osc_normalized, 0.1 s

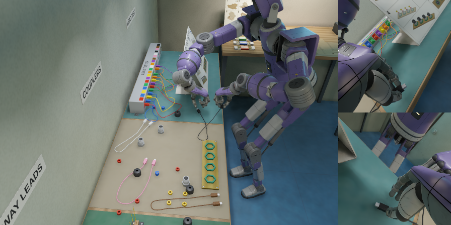R 453 55 51, -1 1 -100, -100 7 1, 23, tips 15 27 125, 24 66 125, 6 66 125, -10 40 66. L 348 116 73, 1 -2 -100, -65 76 -2, 8, tips 15 -35 124, 24 -59 125, 6 -58 125, -11 -43 56. Base. Camera 912 1251 966, -19 -77 -60, -97 24 -1

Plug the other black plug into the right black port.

[-0.001, 0.000, -0.021, -0.001, 0.001, 0.029, 0.52, 0.000, 0.000, 0.000, 0.000, 0.000, 0.000, 0.000, 0.000, 0.000, 0.000, 0.000, 0.000, 0.000, 0.000, 0.000, 0.000, 0.000, 0.000, 1.00, 0.000, 0.000, 0.000, 0.000, 0.000, 0.000, 0.000, 0.000, 0.000, 0.000, 0.000, 0.000, 0.000, 0.000, 0.000]
